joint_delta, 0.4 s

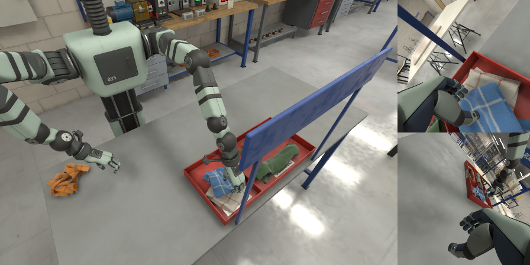R joints 129 28 -13 136 -31 13 -95, 339 -192 100, 0 0 -100, 53 85 -1, 40, tips 12 13 104, 17 66 106, 4 65 105, -10 66 102. L joints 98 3 19 53 19 -18 -13, 655 167 57, -21 -1 -98, -98 -2 21, 40, tips 13 -13 105, 17 -66 106, 3 -66 106, -11 -66 102. Torso joints 834. Base. Camera 922 -155 770, -58 39 -72, 57 82 -1

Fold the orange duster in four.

R500500500500500500500501t500500500i500500500m500501500r500500500 L558523508597500570512499t500501500i500500500m500500500r500500500 B500500500
